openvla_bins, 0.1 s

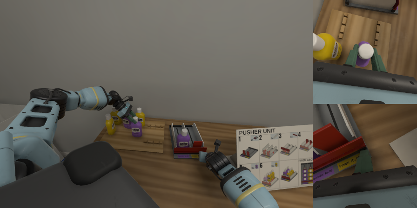R 290 304 667, 16 28 95, 97 13 -20, 0. L -139 108 759, 63 70 34, -11 52 -85, 31. Base. Head 41 31. Camera 1433, 0 -86 -52

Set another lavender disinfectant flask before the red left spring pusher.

128 128 128 128 128 128 0 132 128 117 128 127 127 0 128 128 128 128 128
